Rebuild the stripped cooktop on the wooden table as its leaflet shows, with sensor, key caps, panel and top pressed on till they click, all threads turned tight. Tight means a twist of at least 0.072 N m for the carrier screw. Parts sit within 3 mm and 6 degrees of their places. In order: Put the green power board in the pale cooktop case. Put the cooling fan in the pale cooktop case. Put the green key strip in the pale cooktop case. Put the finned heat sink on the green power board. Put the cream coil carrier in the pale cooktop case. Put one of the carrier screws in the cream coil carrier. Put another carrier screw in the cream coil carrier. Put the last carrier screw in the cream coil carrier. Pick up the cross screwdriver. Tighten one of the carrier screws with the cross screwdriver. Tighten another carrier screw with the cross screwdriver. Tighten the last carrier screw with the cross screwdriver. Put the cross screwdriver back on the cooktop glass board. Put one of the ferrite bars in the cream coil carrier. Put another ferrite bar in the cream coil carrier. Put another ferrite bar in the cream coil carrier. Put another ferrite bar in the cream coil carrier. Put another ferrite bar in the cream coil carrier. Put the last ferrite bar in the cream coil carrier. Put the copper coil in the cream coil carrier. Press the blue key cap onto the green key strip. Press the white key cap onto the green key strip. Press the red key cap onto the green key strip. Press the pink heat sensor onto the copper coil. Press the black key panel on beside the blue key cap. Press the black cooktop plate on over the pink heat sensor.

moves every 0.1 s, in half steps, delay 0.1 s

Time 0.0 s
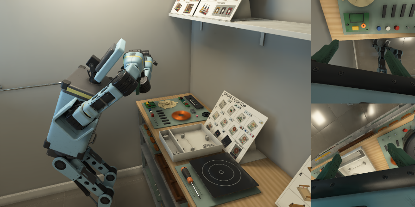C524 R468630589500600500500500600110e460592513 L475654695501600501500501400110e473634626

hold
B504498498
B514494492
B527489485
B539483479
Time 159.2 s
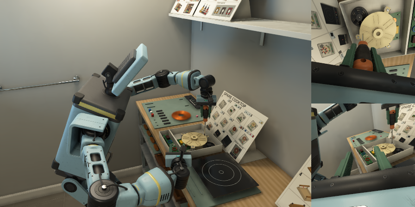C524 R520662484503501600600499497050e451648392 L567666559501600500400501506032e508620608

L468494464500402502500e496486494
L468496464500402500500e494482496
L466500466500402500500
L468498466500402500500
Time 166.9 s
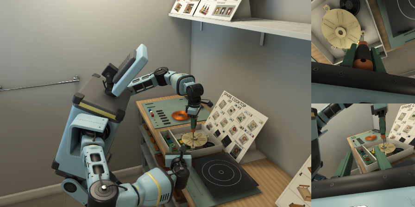C524 R520662484503501600600499497050e451648391 L547670538500600500452500412032e507615604

L500502500502616500500
L498502500502616500500e504516500
L498502500502616500500
L498502502500618500500e502508502
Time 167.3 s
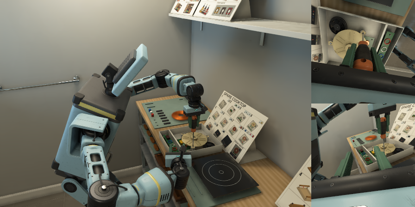C524 R520662484503501600600499497050e451648391 L547670538500600500401500483032e508619604

L500502502500618500500
L498502502502616498500
L500502502502618498500e504510500
L500502502500616500500
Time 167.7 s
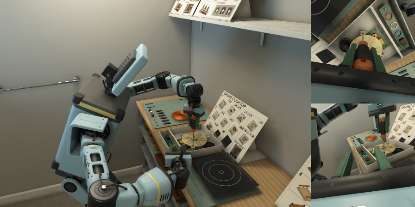C524 R520662484503501600600499497050e451648392 L547670538500600500426500567032e509622605

L500502502500616500500e502506500
L500500502500606498500
L502494502500550498500
L502486500500484500500
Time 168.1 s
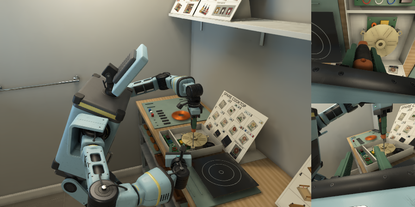C524 R520662484503501600600499497050e451648391 L546670539500600500502500600032e509623605

L502486500500434500500
L500494498500402500500e498486498
L500498498500390500500
L500498498500388500500e496486496
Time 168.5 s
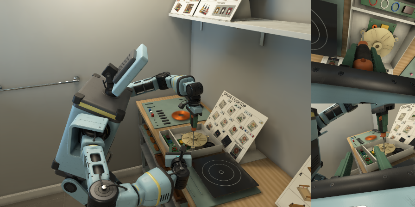C524 R520662484503501600600499497050e451648391 L547668539500600500462500593032e509622605

L500502498500386500500
L502500500500386500500e498486494
L502498500500386500500
L500498500500386500500e496486498
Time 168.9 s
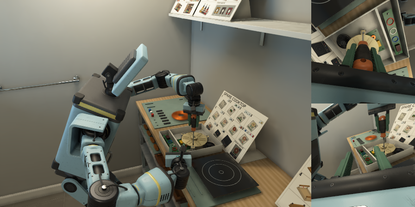C524 R520662484503501600600499497050e451648391 L547668538500600500405500531032e508619605

L502500500500388500500
L502500500500388500500e496486496
L500500500500386502500
L500498502500386500500e494484500
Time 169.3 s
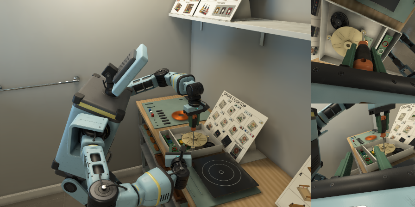C524 R520662484503501600600499497050e451648391 L547668538500600501414501448032e507616604

L500500502500386500500
L500500502500386500500e494482498
L500498502500386500500
L500498502498386500500e492478500
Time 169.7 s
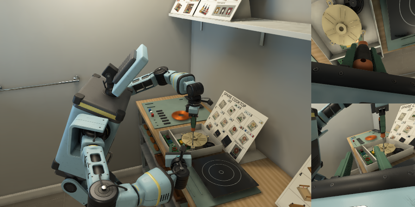C524 R520661484503501600600499497050e451648391 L547668539500600501485501401032e506613603

L500502502500386500500
L500498500500388500500
L498500500500388500500e492480496
L498500502500386498500
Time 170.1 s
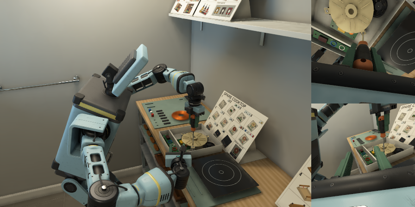C524 R520662484503501600600499497050e451649391 L547668539500600501566501425032e505609603

L498500500500388500500e488476495
L498500500500396500500
L500498500500436500500
L500498500500476500500
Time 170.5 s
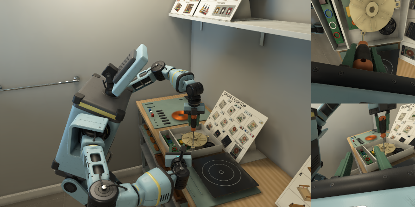C524 R520662484503501600600499497050e451648391 L547668539500600500600500499032e503604601

hold
hold
L498510500
L498518500500510500500
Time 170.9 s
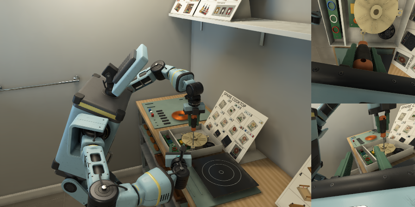C524 R520662484503501600600499497050e451648391 L547668539500600500600500509032e503604601

L500514502500550500500e506512504
L502506500500594500500e508516504
L502504500500614500500
L502504500500618502500
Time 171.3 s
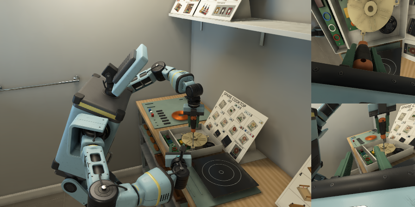C524 R520662484503501600600499497050e451648391 L547670539500600501596500472032e504606602

L502504500500618502500e510524505
L502504500500618500500
L500504500500620500500e508520504
L500504500500618500500
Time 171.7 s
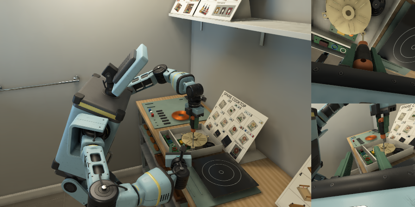C524 R520662484503501600600499497050e451648391 L547670539500600500539500408032e506611604

L500504498502618502500e506518498
L500504498502618502500
L500504500502620500500e506518500
L500504502500616500500
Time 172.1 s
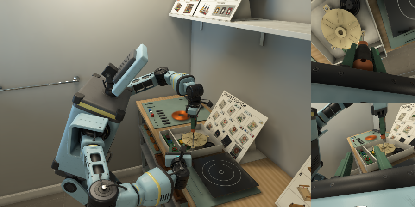C524 R520662484503501600600499497050e451648391 L547670538500600501452501413032e507615604

L500504502500618500500e504514504
L498504500502618500500
L498504500502618500500
L500502500502618500500e504514498
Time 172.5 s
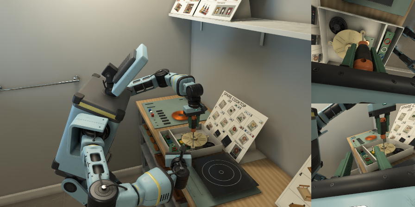C524 R520662484503501600600499497050e451648391 L547670538500600500401500483032e508618605

L500502502500618500500
L498502502500618500500e504512502
L498502502500618500500
L500502502502616500500e500508504
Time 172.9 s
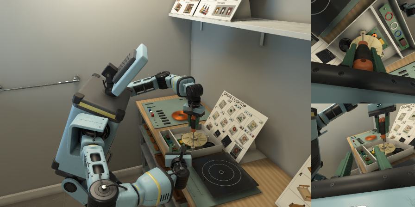C524 R520662484503501600600499497050e451648391 L547670538500600500426500567032e509621605

L500502502500616500500
L500502502500606500500
L500494502500550500500e500498500
L500486500500486500500
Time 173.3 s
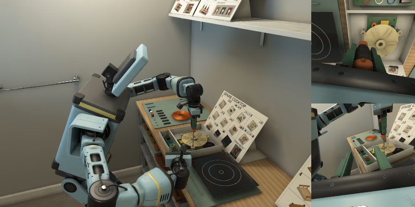C524 R520662484503501600600499497050e451648391 L547670539500600500502500600032e509624605

L500486500500434500500
L500494498500400500500e498488498
L502498498500388500500
Re500502500 L502500498500388500500e496484496
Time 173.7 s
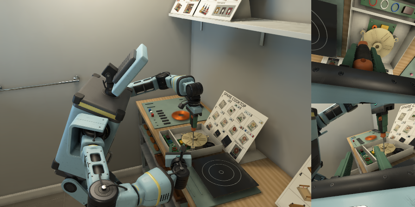C524 R520662484503501600600499497050e451648391 L547668539500600500462500593032e509622605

L500502500500386500500
L500498500500386500500
L502498500500388500500e496484496
L502500500500386502500
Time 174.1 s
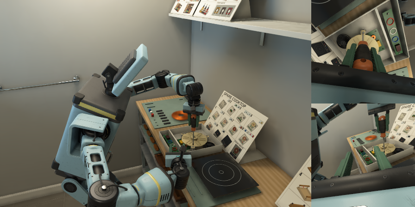C524 R520662484503501600600499497050e451648391 L547668538500600500405500531032e508619605

L502500500500386500500
L500500500500386500500e496486498
L500500500500388500500
L500498502500388500500e494482498
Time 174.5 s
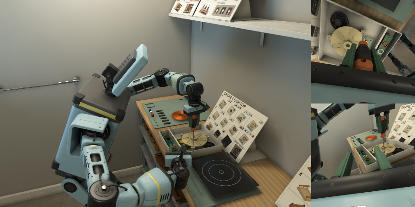C524 R520662484503501600600499497050e451648391 L547668538500600500415500447032e507616604

L502500502500386500500
L500500502500386500500e494482498
L500498502500386500500
L500498502498386500500e494480496
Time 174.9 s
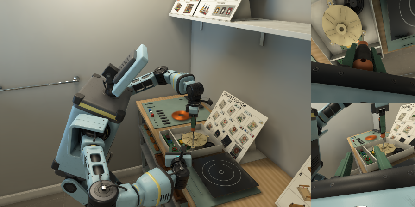C524 R520661484503501600600499497050e451649391 L547668539500600501485501401032e506612603

L500502502498386500500
L498500500500386500500e492480496
L498498500500388500500
L498498500500388500500e490478493
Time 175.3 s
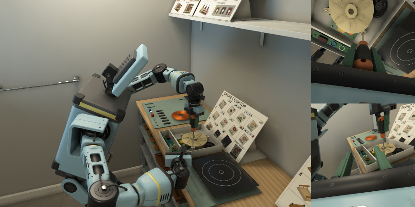C524 R520662484503501600600499497050e451648391 L547668539500600500566500425032e505608603

L498500500500388500500
L498498500500396500500e490478491
L498498500500434500500
hold
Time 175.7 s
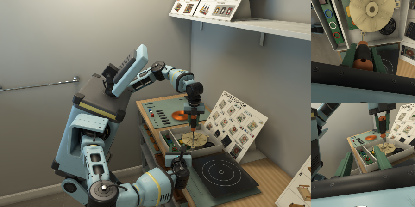C524 R520662484503501600600499497050e451648391 L547668539500600500600500499032e503604601

L500502500500496500500
hold
hold
L500508502
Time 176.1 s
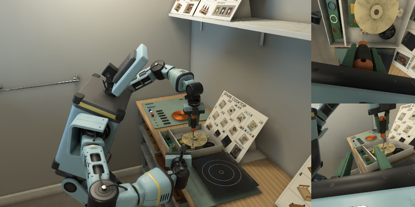C524 R520662484503501600600499497050e451648391 L547668539500600501600500509032e502603601

L502514502500508500500
L502512500500550500500
L502506500500594500500e510520505
L502502500500614500500
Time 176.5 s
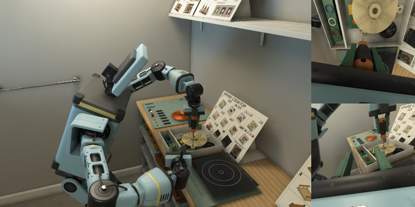C524 R520662484503501600600499497050e451648391 L547670539500600500600500493032e503605602

L502502500500618500500e510522507
L502502500500618500500
L502502500500616500500e508520504
L502502500500618500500
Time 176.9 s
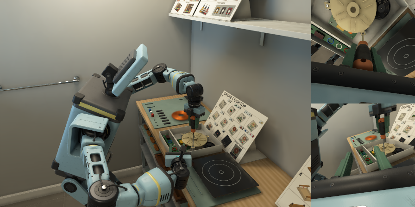C524 R520662484503501600600499497050e451648391 L547670539500600500558500418032e505610603

L500502498502618500500
L500502498502618500500e506518500
L500502500500616500500
L500502500500616500500e504514504
